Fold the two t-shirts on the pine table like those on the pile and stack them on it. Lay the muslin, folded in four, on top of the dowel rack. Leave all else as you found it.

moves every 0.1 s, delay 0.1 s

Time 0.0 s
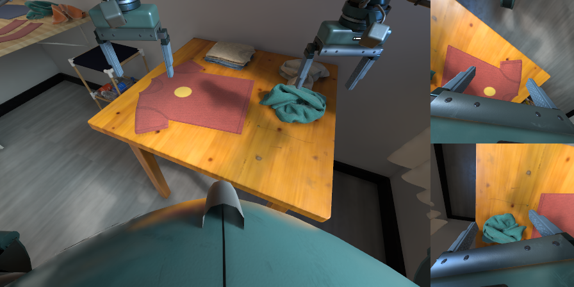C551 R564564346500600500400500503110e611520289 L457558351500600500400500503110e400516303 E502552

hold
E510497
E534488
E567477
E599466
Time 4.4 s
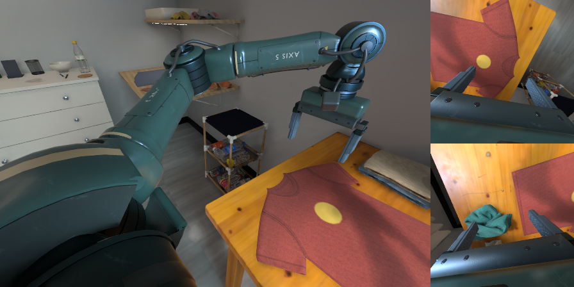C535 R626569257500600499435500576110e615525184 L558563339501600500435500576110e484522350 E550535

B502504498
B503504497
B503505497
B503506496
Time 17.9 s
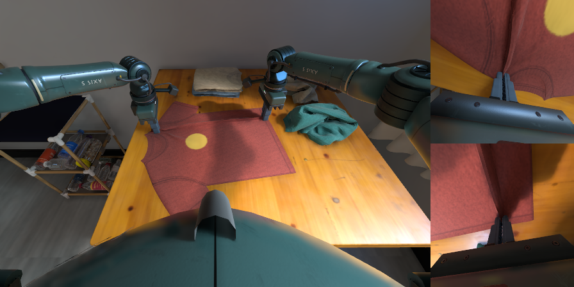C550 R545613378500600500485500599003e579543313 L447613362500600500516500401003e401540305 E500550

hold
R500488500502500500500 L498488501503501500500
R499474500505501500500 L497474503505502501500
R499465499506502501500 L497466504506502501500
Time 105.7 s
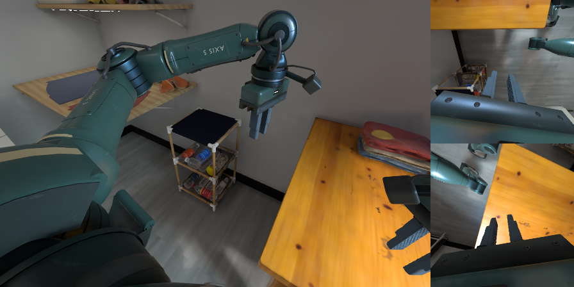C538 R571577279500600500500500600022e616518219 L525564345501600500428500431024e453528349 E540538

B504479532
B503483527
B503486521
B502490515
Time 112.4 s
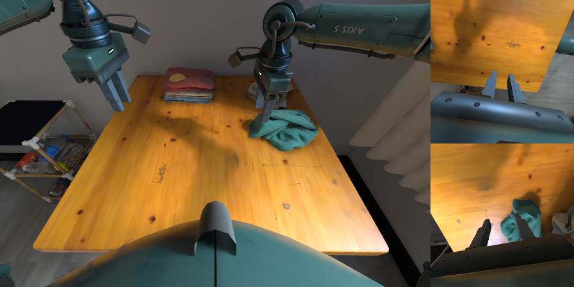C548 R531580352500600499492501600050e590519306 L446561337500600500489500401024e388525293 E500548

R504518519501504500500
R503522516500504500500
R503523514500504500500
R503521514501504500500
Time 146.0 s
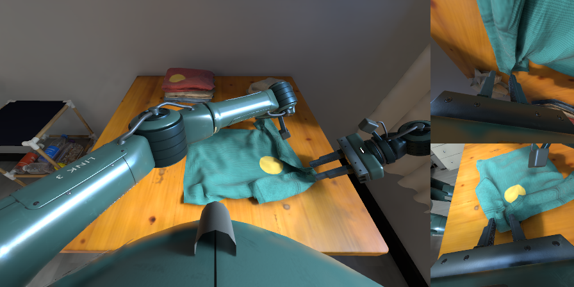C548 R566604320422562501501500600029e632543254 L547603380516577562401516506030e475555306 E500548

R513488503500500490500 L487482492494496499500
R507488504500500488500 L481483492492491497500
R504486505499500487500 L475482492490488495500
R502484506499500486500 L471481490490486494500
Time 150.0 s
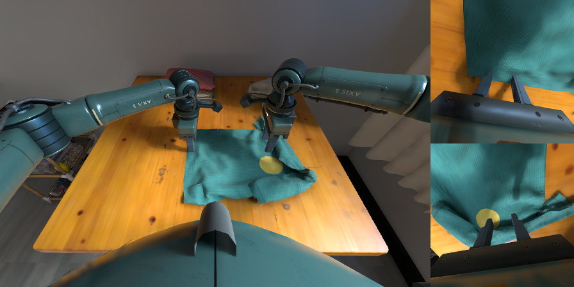C548 R538603343500600500501500600039e600540302 L479613353500600500499500400040e417556309 E500548

hold
L500501500
hold
R501501500 L500501500500499500500
R503509501
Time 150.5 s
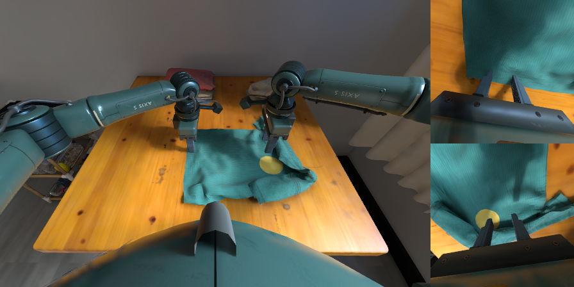C548 R538604343500600501501499600039e600540302 L479614353500600500499500400040e418556309 E500548

R506518501
R508520501
R510517501
R512510501
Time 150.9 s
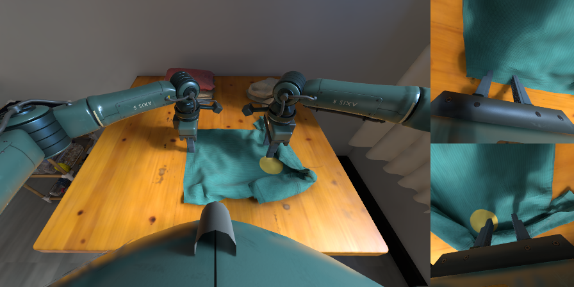C548 R541611344500600501501499600039e601543301 L479614353500600500500500400040e418556309 E500548

R514504500
R516501500
R516501500
R518501500
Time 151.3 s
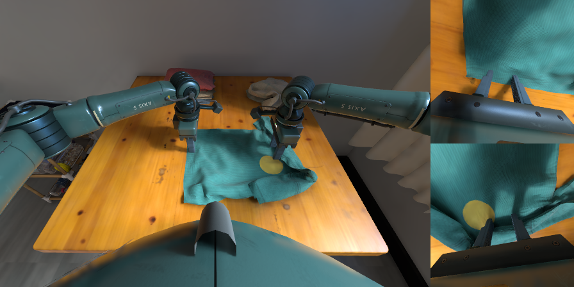C548 R548613344500600500501500600039e605544298 L479614353500600500500500400040e418556309 E500548

R519500500
R521500500
R521500500
R520500500
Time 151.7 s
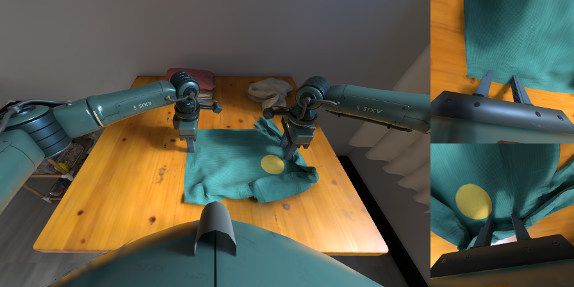C548 R556613344500600501501499600039e609544294 L479614353500600500500500400040e418556309 E500548

R520500500
R521501500
R521501500
R520500500
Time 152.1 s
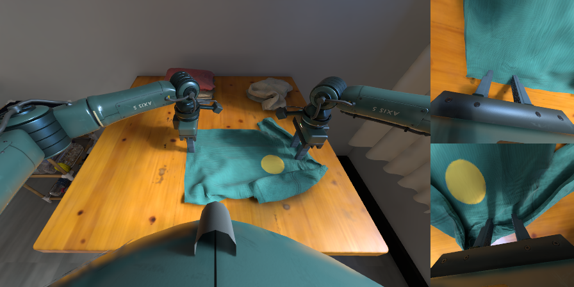C548 R565613344500600500501500600039e614544289 L479614353500600500500500400040e418556309 E500548

R520500499
R521500499e507494492
R521500500e506495493
R520500501
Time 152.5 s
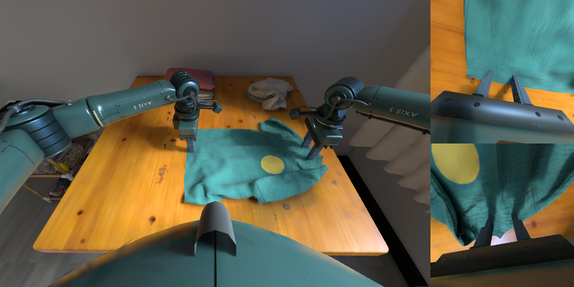C548 R574612344500600500501500600039e617542285 L479614353500600500500500400040e418556309 E500548

R520499500
R519495501
R517490502
R513483503
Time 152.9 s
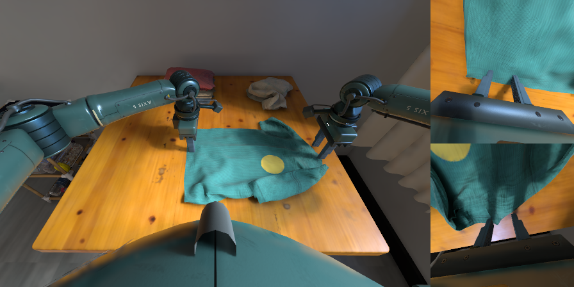C548 R582611344500600500501500600039e620541281 L479613353500600500500500400040e417556309 E500548

R508479504
R496479508
R485481512
R477483514
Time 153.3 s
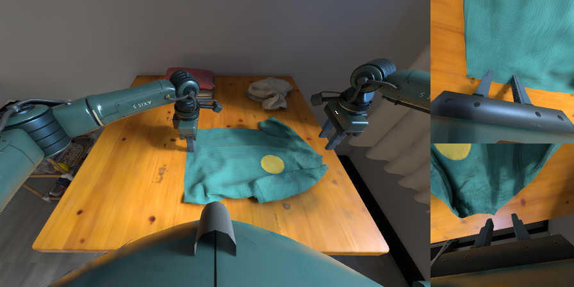C548 R583602347500600500501500600039e621539281 L479613353500600500500500400040e417556310 E500548

R476485514
R484491509
hold
hold
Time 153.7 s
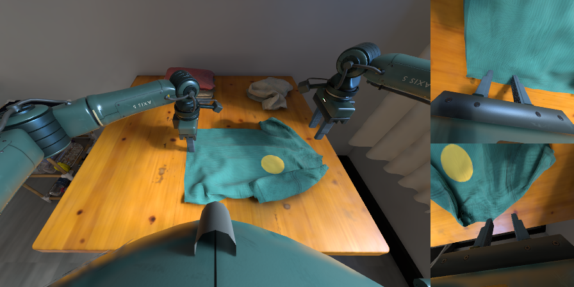C548 R575597351500600500501500600039e616537288 L479613353500600500500500400040e418556309 E500548

hold
R497512499
R495524498
R494529498
R494527499
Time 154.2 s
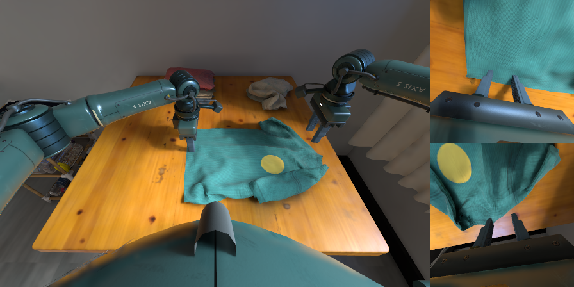C548 R574602351500600500501500600039e615539288 L479613353500600500500500400040e418556309 E500548

R496522499
R498516499
R499511500
R499509500
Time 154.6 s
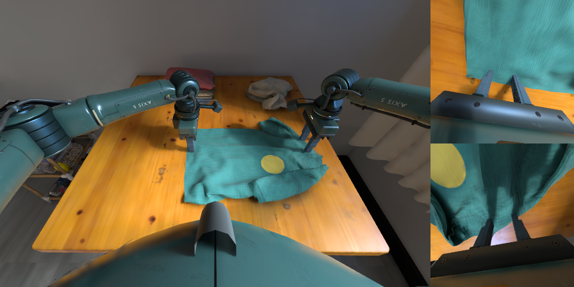C548 R573611350500600500501500600039e614542289 L479613353500600500500500400040e417556309 E500548

R500505500
R500502500
hold
hold
R500502500500500500494 L500501500500500500494
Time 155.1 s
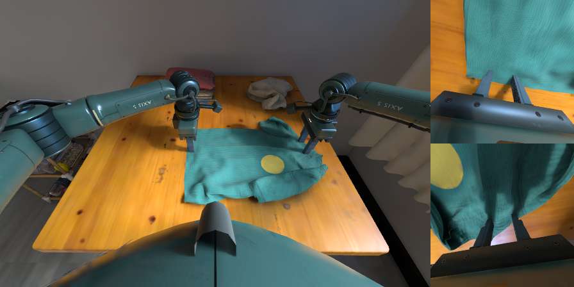C548 R572613350500600500501500600039e614543289 L479613353500600500500500400040e418556310 E500548

hold
R500502500500500500494 L500501500500500500494
R500502500500500500494
R500502500500500500494 L500501500500500500494
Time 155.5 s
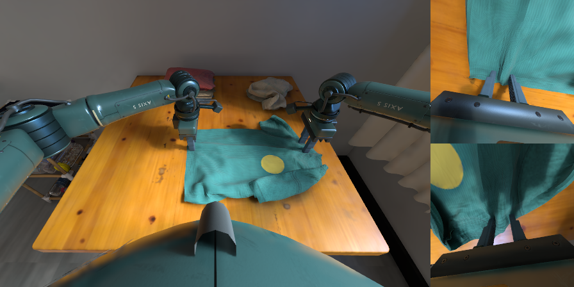C548 R572613350500600500501500600028e614543289 L479613353500600501500501400028e417556310 E500548

R500502500500500500494
R500502500500500500494 L500501500499500500494
R500502500499500500494
R501502500499500500494 L500501500500500500494
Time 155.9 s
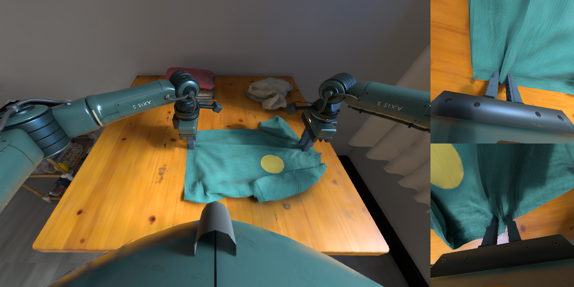C548 R572613350500600500501500600016e614543289 L479613353500600500500500400016e417556310 E500548

R501502500500500500494
R501502500500500500496 L500501501500500500497
R500502500500500500497
R500502500500500500497 L500501500500500500497
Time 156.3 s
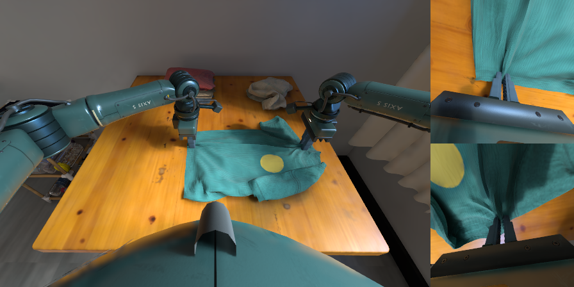C548 R572613350500600500501500600006e614543290 L479613353500600500500500400006e417556309 E500548

hold
R500502500500500500497
hold
hold
